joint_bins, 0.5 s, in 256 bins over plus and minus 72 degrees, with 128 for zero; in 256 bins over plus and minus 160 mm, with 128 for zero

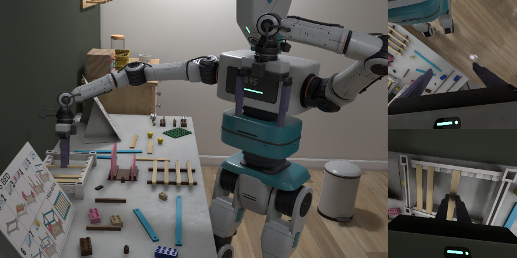R joints 70 67 -92 44 -67 67 17, 470 -618 57, 17 16 -97, -72 -66 -23, 21. L joints 135 40 -98 111 129 -97 71, 341 151 418, 0 0 -100, 0 100 0, 128. Torso joints 388. Base. Camera 1367 714 772, -75 -58 -33, -63 78 6

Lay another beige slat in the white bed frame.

133 124 123 129 116 131 138 0 128 128 128 128 128 128 128 255 128 128 128 128
